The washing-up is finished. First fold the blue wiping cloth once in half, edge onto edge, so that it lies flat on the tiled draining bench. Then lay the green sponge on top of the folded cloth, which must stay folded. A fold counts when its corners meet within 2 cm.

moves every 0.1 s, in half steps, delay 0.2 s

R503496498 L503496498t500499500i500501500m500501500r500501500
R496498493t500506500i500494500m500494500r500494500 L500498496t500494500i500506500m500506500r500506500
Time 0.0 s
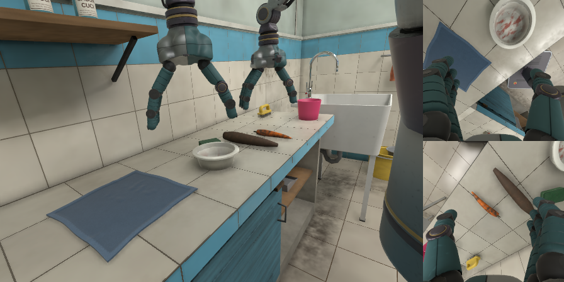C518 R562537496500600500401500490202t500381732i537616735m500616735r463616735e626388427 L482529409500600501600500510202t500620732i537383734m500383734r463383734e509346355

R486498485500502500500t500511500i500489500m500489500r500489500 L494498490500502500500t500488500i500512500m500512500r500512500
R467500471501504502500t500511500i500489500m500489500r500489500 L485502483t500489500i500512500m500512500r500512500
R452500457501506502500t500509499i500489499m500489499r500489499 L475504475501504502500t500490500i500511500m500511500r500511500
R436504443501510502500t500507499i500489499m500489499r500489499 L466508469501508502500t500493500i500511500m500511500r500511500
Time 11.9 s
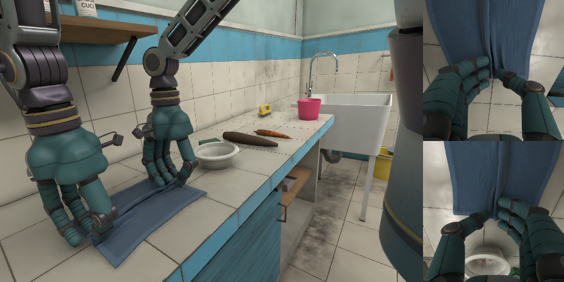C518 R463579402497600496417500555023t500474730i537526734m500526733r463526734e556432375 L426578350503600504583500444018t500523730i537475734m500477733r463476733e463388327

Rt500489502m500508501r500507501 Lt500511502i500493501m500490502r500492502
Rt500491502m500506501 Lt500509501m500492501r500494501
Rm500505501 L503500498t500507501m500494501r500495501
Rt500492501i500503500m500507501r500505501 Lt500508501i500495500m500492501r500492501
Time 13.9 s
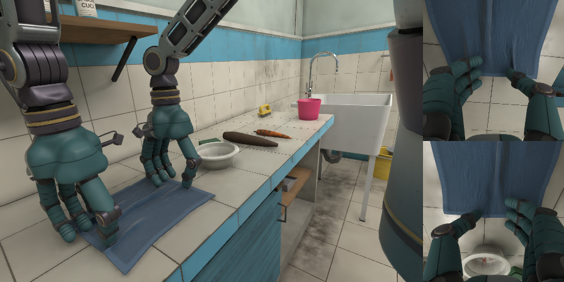C518 R463578402497600496417500556065t500454731i537541734m500546734r463546734e556431375 L426577349502600504583500444063t500546731i537459734m500455734r463454734e463387328

Rt500505500i500496500m500496500r500496500 Lt500495500i500504500m500504500r500504500
Rt500497501i500504501m500500501r500499501 Lt500503501i500495500m500500501r500501500
hold
Rr500501500
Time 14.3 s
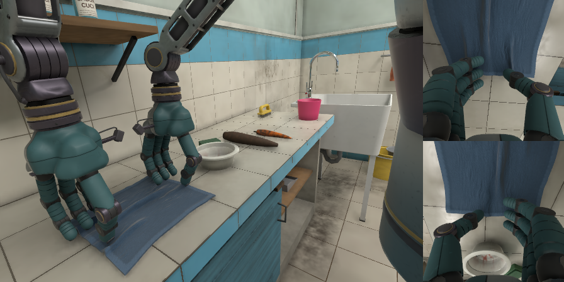C518 R464576402497600497417499556054t500459731i537537734m500542734r463542734e557428375 L426576349502600504583500444053t500541730i537463734m500459734r463458734e464385327

Rt500499501i500499500m500499500r500499500 Lt500501501i500500501m500501500
R505496497i500499500m500499500 L503496498501500502500t500496501i500504501m500504500r500504501
R505496497501500502500t500503500i500498500m500498500r500498500 Lr500505500
R505500497i500497500m500497500r500497500 L503498498502500503500t500498500i500501500m500502500r500501500
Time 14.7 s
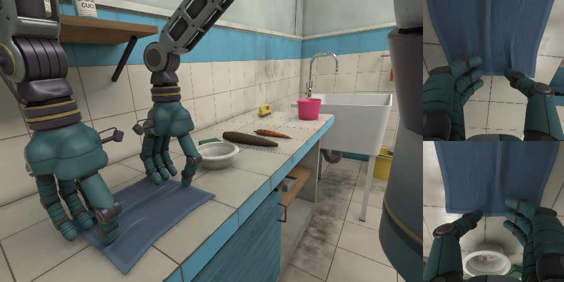C518 R464576402497600497417499556059t500455732i537541735m500542735r463542735e557428375 L426576349502600504583500444057t500544732i537459735m500459735r463458735e464385327

R503504498i500498500m500498500r500498500 L502504499t500494499i500503499m500504499r500503499
R503508498t500507498i500496499m500496499r500496499 L503508498t500499500i500501500m500501500r500501500
R502508499t500501500i500499500m500499500r500499500 L502510499i500501500
R503506498t500505499i500497499m500497499r500497499 L502506499
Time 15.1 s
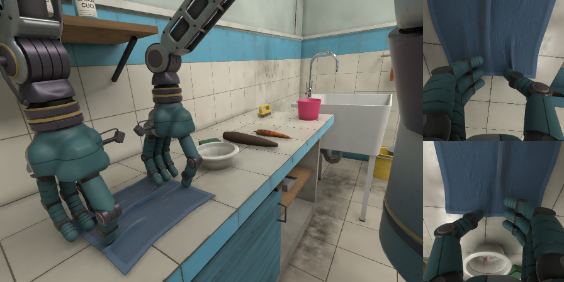C518 R464577402496600497417499556053t500458732i537539735m500540735r463539735e557428375 L427577349501600505583502444048t500539732i537462735m500463734r463462734e464386327

Rt500500501i500500501m500498500r500499500 L502500499t500500501i500501500
Rm500499500 Lt500499500
Rt500504500i500498500m500498500r500498500 Lt500495499i500503499m500503499r500503499
R501500497t500509498i500495498m500496499r500495499 L502500499t500491498i500505499m500505499r500505499
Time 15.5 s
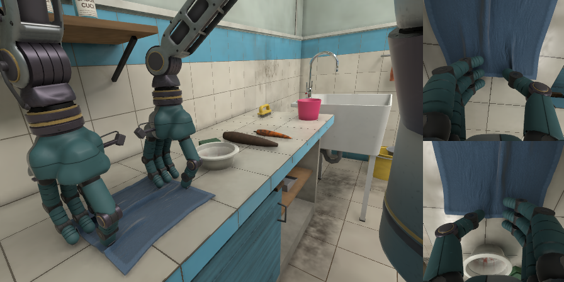C518 R464578402496600497417499556048t500461731i537537735m500538734r463537734e556429375 L427578349501600504583502444048t500539732i537462735m500462734r463462735e463386327

R501500497501500502500t500510497i500494498m500495499r500495499 Lt500489497i500506499m500506499r500506499
Rt500509498i500494499m500495499r500495499 Li500505499m500505499r500505499
R502498499m500496500r500496500 L502500499t500493498i500505499m500505499r500504499
Rt500504500i500496500m500496500 Li500504499r500504499
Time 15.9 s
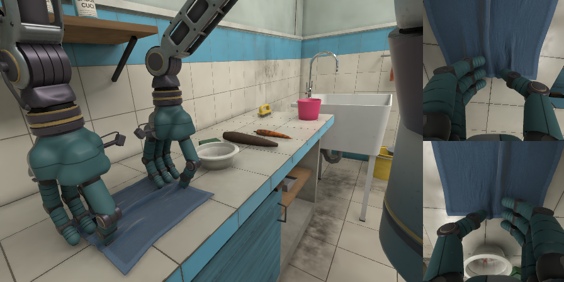C518 R464578402496600497417498556036t500469729i537532733m500534733r463533733e556429375 L426578349501600504583502444034t500530729i537468734m500467733r463467734e463387327

R503498498t500504500i500497500m500496500r500497500 Lt500496500m500503500r500503500
R503498498501500502500i500497500m500496500r500497500 L502496499501500502500i500503500m500503500r500503500
Rt500504500i500497500m500496500r500496500 Lt500497500i500503500
Ri500497500m500496500r500496500 Lt500497500i500503500m500503500r500503500
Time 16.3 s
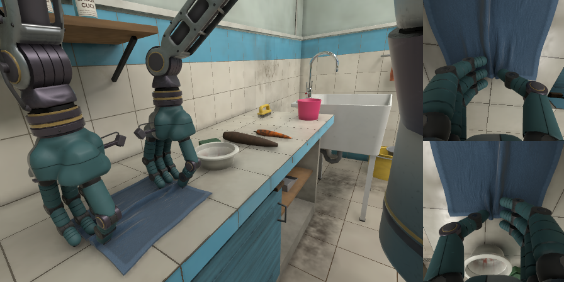C518 R464579402496600497417498556028t500473729i537528733m500530733r463529733e556429375 L427578349501600505583502444027t500526729i537471733m500471733r463471733e463387327

Rt500504500i500496500 Lt500497500i500503500m500503500r500503500
Rm500497500r500497500 Lm500503500
Rt500504500i500497500m500497500r500497500 Lt500497500i500503500m500503500r500503500
Ri500497500m500496500r500497500 Li500503500m500503500
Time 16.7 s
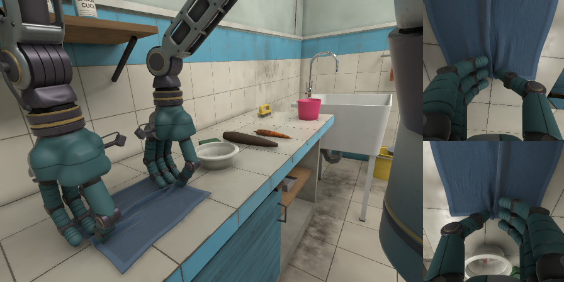C518 R464579402495600497417497556021t500477729i537525733m500526733r463525733e556428374 L426578349500600505583503444021t500523729i537474733m500474733r463474733e463387327

R503498498501500502500t500504500i500497500r500497500 L503498498501500502500t500497500r500503500
Rt500503499i500497499m500496499r500497499 Lt500497500i500503500m500503500
Rt500503499i500497499r500497499 Lr500503500
Rt500503500i500497500m500496500r500497500 Lt500497500i500503500m500503500
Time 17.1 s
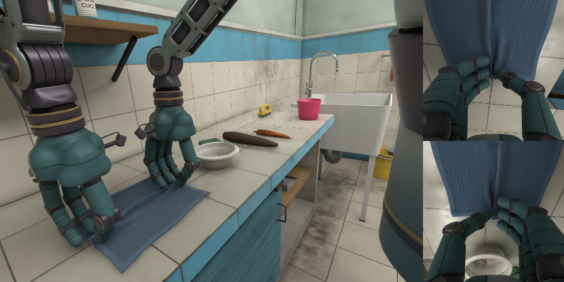C518 R464579402495600498417497556013t500481729i537521733m500523733r463522733e557427374 L427578349500600505583503444015t500520729i537477733m500477733r463477733e463386327

Rt500503500 Lm500503500r500503500
Ri500498500m500498500 Lt500497500i500503500m500503500
Rt500503500i500497500m500497500r500497500 Lm500503500r500502500
Lt500497499i500503500m500503500r500502500
Ri500497500 Lt500497499m500504500r500502500
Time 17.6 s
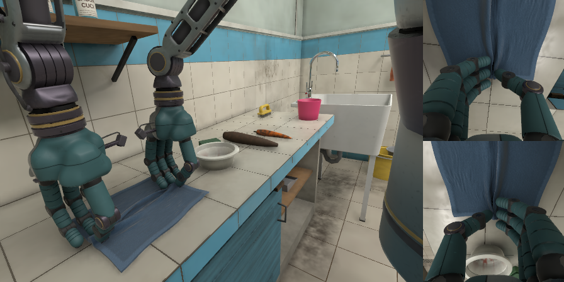C518 R464579402495600498417497556008t500483729i537518733m500520733r463519733e557427374 L427578349500600505583503444010t500517729i537481733m500479733r463480733e463386327

Rt500503499i500497500m500496499r500498500 L502498499t500497499r500502500
Rt500504499r500498500 Lt500496499i500502499r500502500
Rm500496499r500498500 Lm500504499
Ri500498500r500498500
R501496497t500501500i500500499m500497500r500501500 L502496499t500499500m500502499
R501494497t500498501i500502500m500498500 Lt500503501i500499501m500501500r500498501
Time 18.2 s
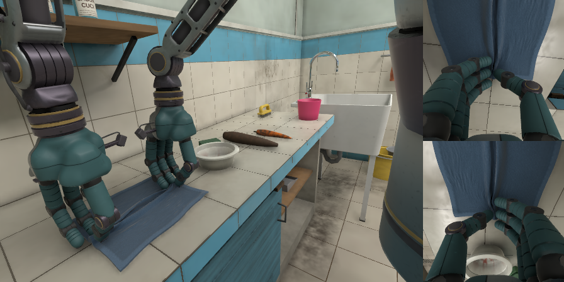C518 R464579402495600498417497556005t500485729i537515733m500518733r463515733e557427374 L427578349499600505583503445006t500515729i537483733m500481734r463483733e463386327

R503488498t500489502i500509501m500505500r500509501 L503490498t500512503i500491502m500494501r500491502
R505482497t500482503i500516502m500512501r500515502 L505480497t500519503i500485502m500487501r500485502
R514470491502500499500t500474502i500519501m500520500r500519501 L512468490t500526502i500481501m500479500r500481501
R524458482t500477501i500520501m500520501r500520501 L521460477t500523501i500481500m500481500r500482500
R536458475i500514500m500514500 L534464464498500501500t500514500
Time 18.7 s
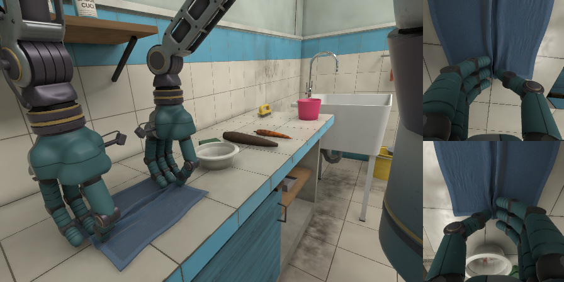C518 R464577401495600498417497556023t500474731i537525734m500525734r463525734e557424374 L427576349499600505583503444026t500528731i537473734m500473735r463473735e465383326

R548470467503500498500t500493500 L543474456i500493500r500493500
R554488466r500503500 L550490455498500501500
R553500464 L548500456
R543504471501498497500 L541506464
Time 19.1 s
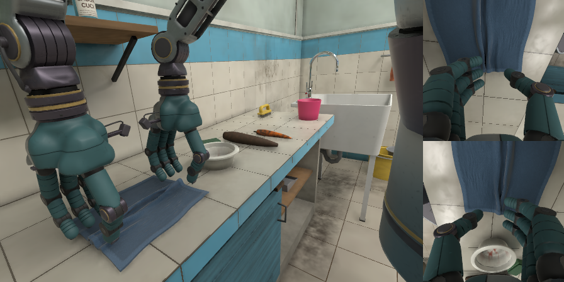C518 R471571397495600500417496556058t500456732i537541735m500542735r463541735e559413372 L432571343498600505583504444059t500545732i537458734m500458734r463459735e469378324

R532506480 L530506476
R517502489501500497500 L518504487
L507498493497500499500
L503496498
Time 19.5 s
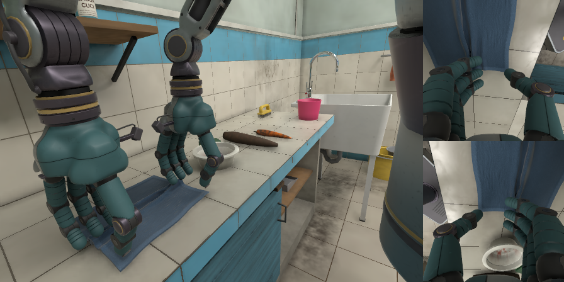C518 R480572392495600501417495555059t500455732i537542734m500542735r463542735e560405368 L441572336498600505583504444059t500545732i537458734m500457734r463458735e469377322

hold
hold
hold
hold
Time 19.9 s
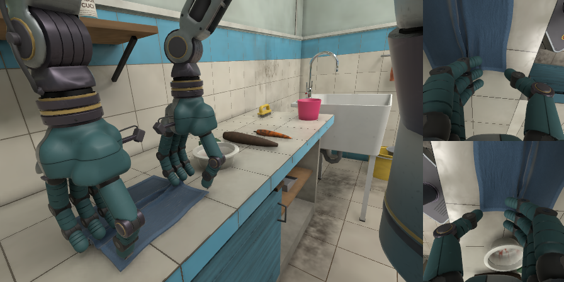C518 R480572391496600501417496555059t500455732i537542734m500542735r463542735e560405368 L441572336498600503583504444059t500545732i537458734m500457734r463458735e469376323

hold
R502496496
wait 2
R502496499
hold
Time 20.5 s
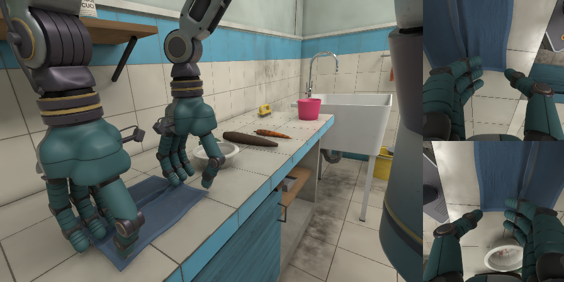C518 R480572391496600501417496555059t500455732i537542734m500542735r463542735e560405368 L441572336498600503583503444059t500545732i537458734m500457734r463458735e469376323

hold
R500502496498500501500 L503502501502500499500
R500508493 L506508501
R499516491497500502500 L507516503503500498500
R499520491495500503500 L506518506503500498500
R500518496 L504518502503500498500
R503514498 L504512500
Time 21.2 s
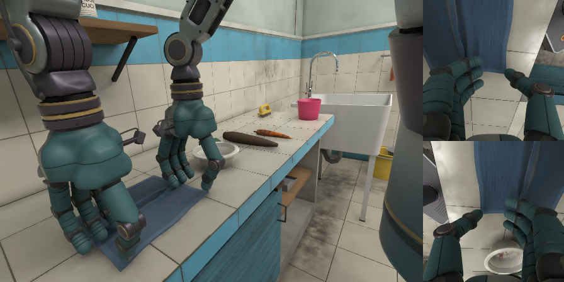C518 R479575390495600499417497555059t500455732i537542734m500542735r463542735e559408370 L442575336499600505583503444059t500545732i537458734m500457734r463458735e467380321

R502506496 L503506498
R502502496
R502500499 L502500499
R502502499t500501500r500499500 L502500499t500497500i500502500m500503500r500502500
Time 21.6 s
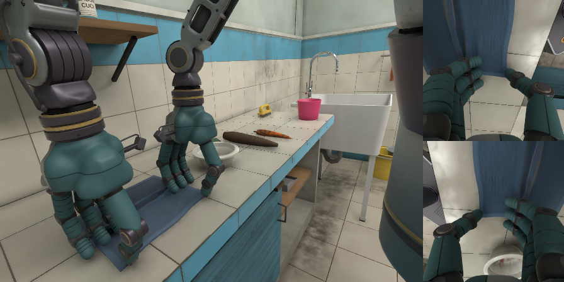C518 R479578390495600498417497556059t500455732i537542734m500542735r463542735e559410371 L442578337500600506583503444059t500545732i537458734m500457734r463458735e466382320

R500502500t500506498i500497499m500497499r500497499 L500502500t500496500m500502500
R498500501t500512497i500494499m500494499r500493498 L498500501t500488497i500506499m500506499r500506499
R497500502t500518495i500491498m500491498r500491498 L497500502t500481495i500510498m500510498r500510498
R498498501t500517495i500491498m500491498r500491498 L497500502t500481495i500510498m500510498r500511498
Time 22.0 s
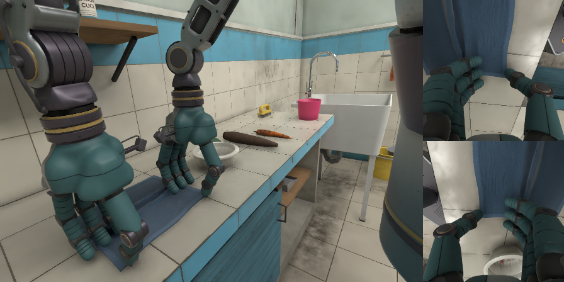C518 R479578390495600498417497556058t500456732i537542734m500542734r463541735e559411371 L442578337500600506583503444057t500544732i537459734m500459734r463459735e466382320

R500498500t500514497i500492499m500491499r500492499 L498498501t500486496i500509498m500509498r500510498
R498498501t500510498i500493499m500492499r500493499 L498498501t500490498i500508499m500508499r500508499
R498500501t500507499i500494499m500493499r500493499 L498498501t500493499i500507499m500507499r500507499
R498500501t500506499i500494499m500494499r500494499 L498498501m500506500
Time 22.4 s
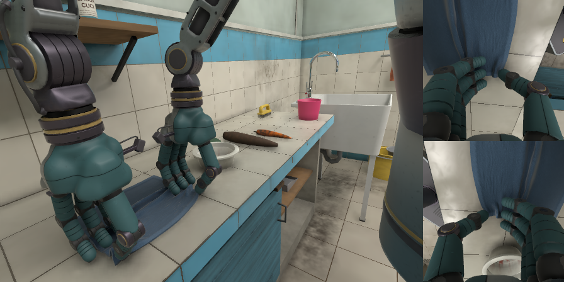C518 R478579390495600498417497556030t500474727i537532732m500532732r463531732e559412371 L441579337500600506583503444029t500525727i537469732m500468732r463470733e465383321

R498502501t500505500i500494500m500495500r500494500 L498498501t500496500i500505500m500505500r500505500
R498500501t500504500i500495500m500496500 L499500503t500496500i500504500m500505500r500504500
R498500501t500504500i500495500m500496500r500496500 L499500503i500504500r500504500
R498500501t500505499i500496500m500496500r500496500 L498498501t500496500i500504500m500504500r500504500
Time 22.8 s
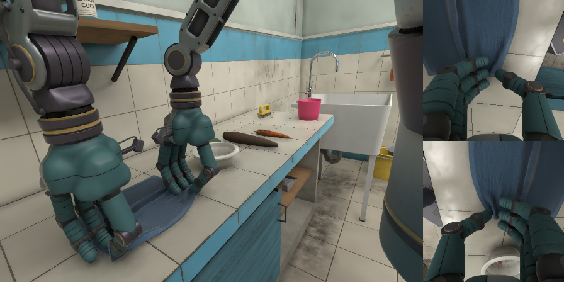C518 R477579391495600498417497556013t500482726i537524732m500524731r463523731e558413371 L440579338500600506583503444014t500518726i537477732m500476732r463477732e465383321

R498500501i500496500m500496500r500496500 L498498501m500503500
R498500501t500504499i500496500m500496500r500496500 L498500501t500496499i500504500m500504500r500504500
R498500501t500504500i500496500m500496500r500496500 L497500502t500495499i500504500m500504500r500504500
R498500501t500504500m500496500 L497500502t500495499i500504500m500504500
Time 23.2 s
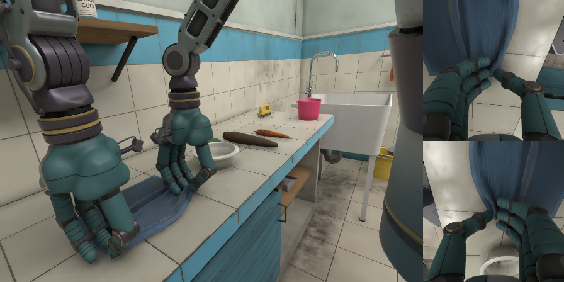C518 R476579391495600498417497555006t500486725i537520732m500520731r463519731e558414371 L439579339500600506583503444007t500515726i537481732m500480731r463481732e465383321

R498500501t500505499i500497500m500496500r500497500 L497500502t500494499i500503500m500504500r500503500
R498500501t500506499i500497500m500495500r500497500 L498498501t500493498i500503500m500505500r500503500
R498500501m500494499r500497499 L497500502t500492498i500503500m500506500r500503500
R498500501t500507498i500497500r500497500 L497500502t500492497i500503499r500503499
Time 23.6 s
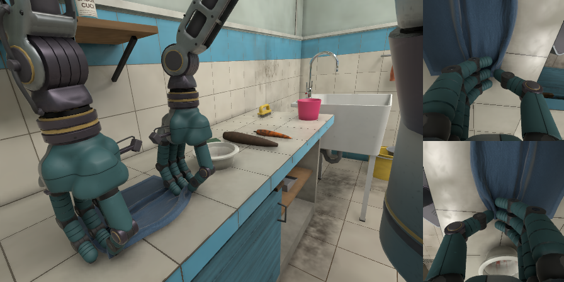C518 R475579392495600498417497555003t500487726i537516732m500519732r463515731e558414371 L439579339500600506583503444004t500514727i537485732m500482732r463485731e465384322

R497502502t500508498i500497500m500493499r500497500 L495500503t500491497i500503500m500507499r500503500
R497500502t500508497
Rt500508497i500497499m500492498r500497500 L497500499t500490496i500502500m500508498r500502500
Rt500509497m500491498 Li500502499r500502499
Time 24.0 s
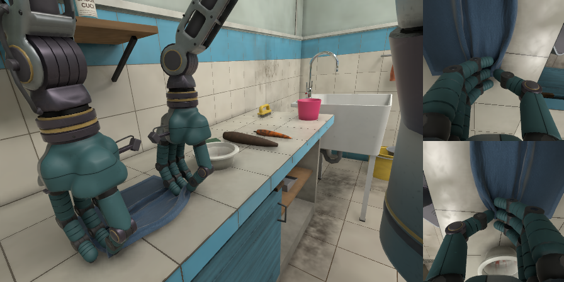C518 R474579392495600498417497555002t500488727i537512732m500519733r463512731e558415372 L438579340500600506583503445003t500514728i537488731m500483733r463489731e465384322

Lt500489496i500502499m500509498
Ri500498500r500499500 Lr500502500
R503502501t500510496m500490498r500498500
Ri500498500m500489497 Li500501500
Lt500489495i500502500m500510498r500501500
R503498501t500511496i500498500m500489497r500499500 L500496500
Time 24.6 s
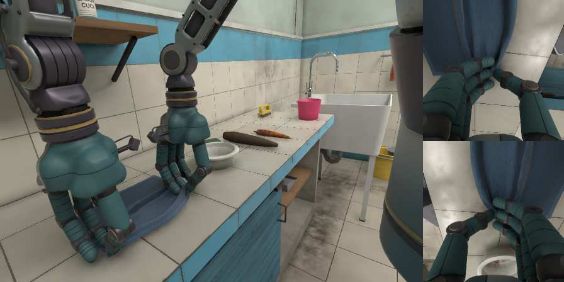C518 R474579393495600498417497555002t500489728i537510731m500519734r463508731e558415372 L438579340500600506583503444003t500513729i537491731m500482733r463492731e465384322

R504490500 L502490499
R504476500m500488497r500499500 L502476496t500488495m500511497r500501500
R506458499t500511495i500498499m500487496r500498499 L504458495499500498500i500501500
R508438497t500511495m500486496 L505438492r500501500
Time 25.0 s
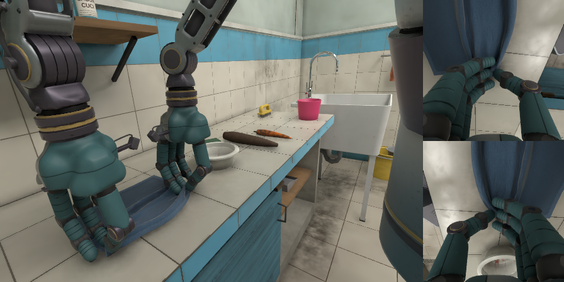C518 R475577393495600498417497555002t500490729i537508731m500520735r463507731e559413372 L438577340500600506583503444003t500513729i537492731m500482734r463492731e466382321

R511426495 L506426491497500499500t500488495r500501500
R514420496r500499500 L508422490498500497500i500501500m500512496r500501500
R514418496501500497500i500499500 L508420490498500497500r500501500
R514426496 L507428489i500501500m500513496r500501500
